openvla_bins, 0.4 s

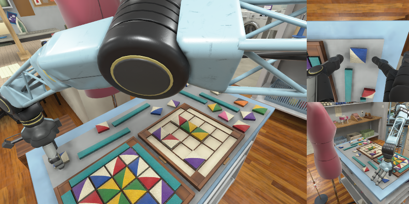R -384 208 617, 5 81 58, -62 -43 65, 85, tips 0 -55 176, 30 125 157, 0 53 178, -30 125 157. Base. Camera 563, -5 -81 -58

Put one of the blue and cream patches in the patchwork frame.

128 129 129 128 129 128 139 128 131 128 128 128 128 128 127 128 128 128 128 128 128 128
